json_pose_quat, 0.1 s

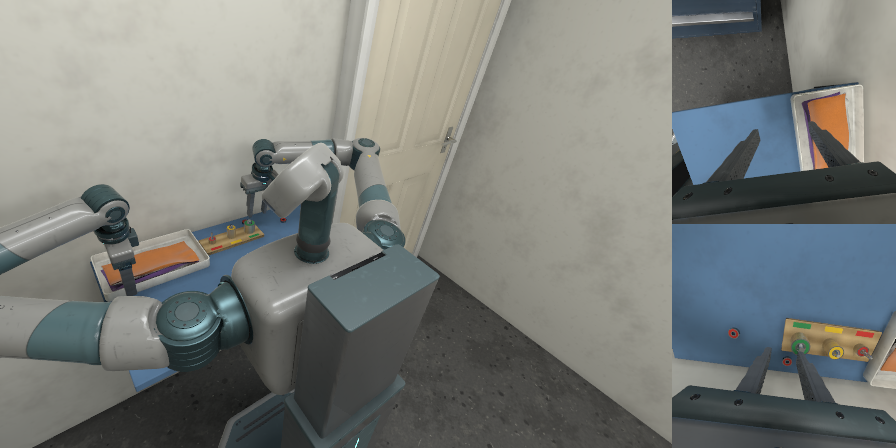R 615 -182 889, 18 0 -98, 0 100 0, 47. L 461 284 912, 17 0 -99, 99 1 17, 90. Base. Camera -339 334 1620, 59 -57 -57, -62 -77 14
{"right": {"position": [0.615, -0.182, 0.889], "rotation": [0.088, -0.001, 0.996, 0.002], "gripper": 0.047}, "left": {"position": [0.461, 0.284, 0.912], "rotation": [0.062, 0.703, 0.706, 0.061], "gripper": 0.090}, "base": [0.000, 0.000, 0.000]}

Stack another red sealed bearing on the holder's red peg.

{"right": {"position": [0.616, -0.231, 0.882], "rotation": [0.087, 0.000, 0.996, 0.000]}, "left": {"position": [0.461, 0.285, 0.912]}}
